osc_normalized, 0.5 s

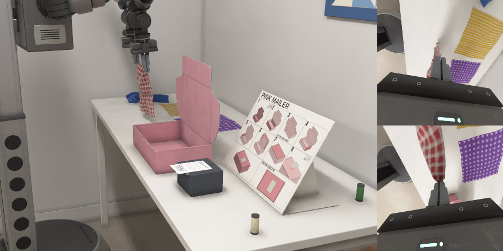R 468 -107 1048, 11 -2 -99, 98 -18 11, 2. L 507 95 1049, 11 -2 -99, 97 -19 12, 2. Base. Camera -376 -2002 1412, 47 84 -29, 87 -49 1

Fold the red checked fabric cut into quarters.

[-0.353, 0.071, -0.020, 0.008, 0.056, 0.054, 0.95, -0.402, 0.074, -0.024, 0.010, 0.055, 0.062, 0.94, 0.000, 0.000, 0.000]
